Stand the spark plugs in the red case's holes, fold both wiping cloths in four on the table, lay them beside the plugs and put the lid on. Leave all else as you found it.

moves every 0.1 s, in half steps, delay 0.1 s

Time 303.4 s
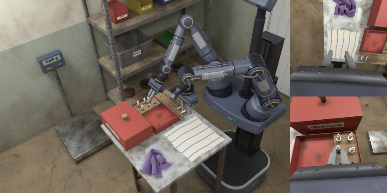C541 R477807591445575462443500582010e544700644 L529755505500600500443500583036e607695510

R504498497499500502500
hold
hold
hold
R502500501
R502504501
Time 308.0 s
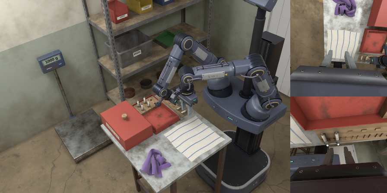C541 R526814586553576537443499582030e536705595 L529755504500600500443500583036e607695511

R506514501505500491500
hold
hold
R500514500
R500528500
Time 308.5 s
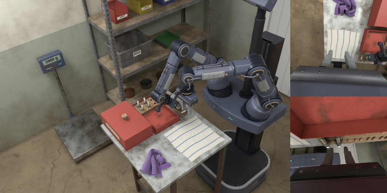C541 R527818587558571540443500582030e530712590 L529755504500600500444500583036e607695511

R499536502
R501534503
R502522501
hold
hold
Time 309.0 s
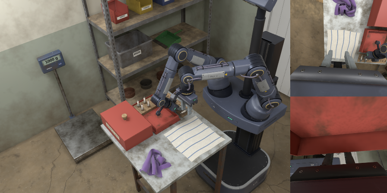C541 R527825587558571540443500582030e527717588 L529755504500600500443500583036e607695511

hold
R502498501500500500470
hold
hold
hold
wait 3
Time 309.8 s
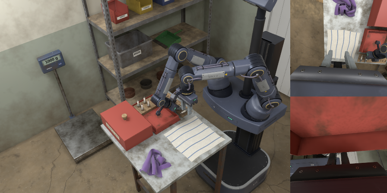C541 R527825587558571540443500582011e527717588 L529755504500600500443500583036e607695511

hold
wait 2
R496454500488500518500
R486414501474500536500
R464416512465500549500
R441444525463500553500 L504498502
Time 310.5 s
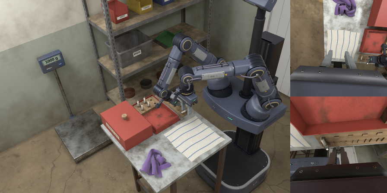C541 R525814587545584531443500582010e535706595 L529755504501600500444500583036e607695511

R423470534462500554500
R416484539461500556500
R415486540460500558500
R416484539460500558500
R422484535463500553500
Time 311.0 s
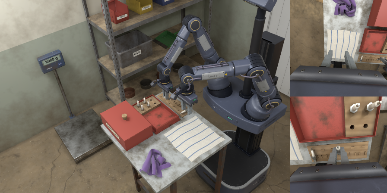C541 R504808597496600496443501582010e551691621 L529755505501600500444500583036e607695511

R427482534465500549500
R442484528471500541500
R462490520483500527500
R477494513489500517500
R482494508490500515500
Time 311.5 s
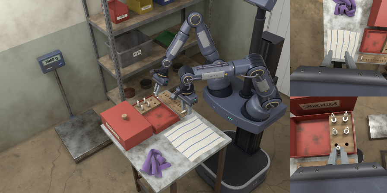C541 R488805604461588472443500582010e556691638 L529755505500600500443500583036e607695511

R484494509491500513500
R484494509491500513500
R483496507491500513500
R484498509491500513500
R487508507491500513500
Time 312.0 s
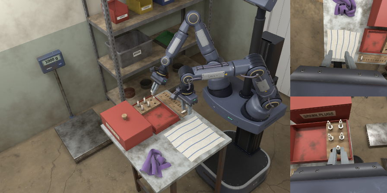C541 R483804606452581466443500582010e556694646 L529755505500600500444500583036e607695511

R490518506490500515500
R491522504489500517500
R491510504491500513500
hold
hold
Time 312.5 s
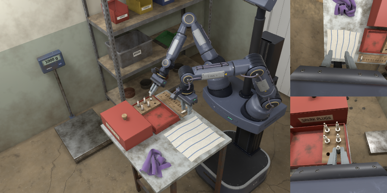C541 R480808608443572460443500582010e553708668 L529755505501600500444500583036e607695511

hold
hold
R502500501
R502504501
R503506499
R503508499e494520515
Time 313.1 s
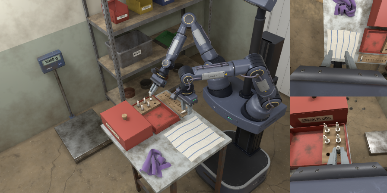C541 R480808608443572460443500582010e553709669 L529755505501600500444500583036e607695510

R503508499499500502500e493520517
R502508501e493516512
R503508499e492514507
R503510499e492514507
R503508499e493512505
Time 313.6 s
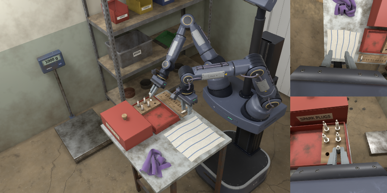C541 R480811608442571460443500582010e551714672 L529755505501600500444500583036e607696510

R503508499e493512505
R503508499e493512505
R503508499e492514507
R502508501e494512508
Re495508504
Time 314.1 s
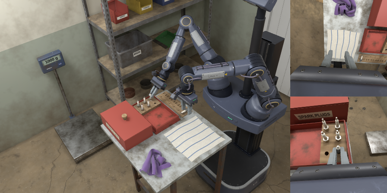C541 R480814608442571460443500582010e550717674 L529755505500600500444500583036e607696511

hold
hold
R503498499500500500520
hold
hold
hold
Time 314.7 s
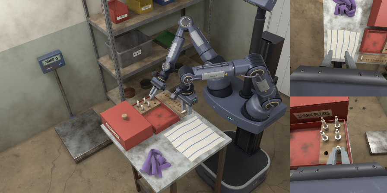C541 R480815608443571460443500582020e549717674 L529755505501600500443500583036e607695510

hold
hold
R504494500503500499500
R512484502505500496500
R519472503507500490500
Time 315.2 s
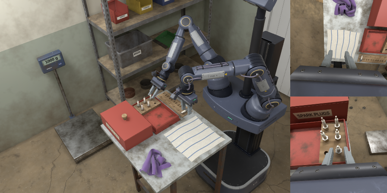C541 R481814608444573461443500582030e550714672 L529755505501600500444500583036e607695510

R520468504508500489500
R520466504508500489500
R520468504508500489500
R519468503507500490500
R520480497508500489500
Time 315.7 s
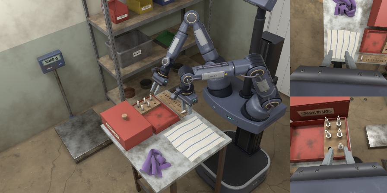C541 R485805609451581466443500582030e556696651 L529755505501600500443500583036e607695511

R523492492508500489500
R523498487508500489500
R524500490509500487500
R522500489509500487500
R522500489508500489500
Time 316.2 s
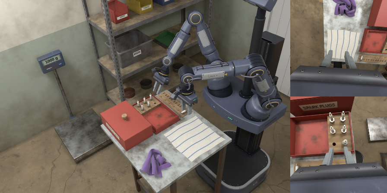C541 R490805607460587472443500582030e558691640 L529755505501600500444500583036e607695511

R523500487508500489500
R523500487509500487500
R524500485510500485500e501498485
R546504470519500474500e494500474
R570508454528502461500
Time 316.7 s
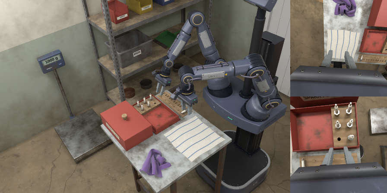C541 R496805603471594480443500582030e559689634 L529755505501600500443500582036e607695511

R586510442537502452500
R592510438540500447500
R595508437540500442500
R595506437539500444500
R592510438539500444500
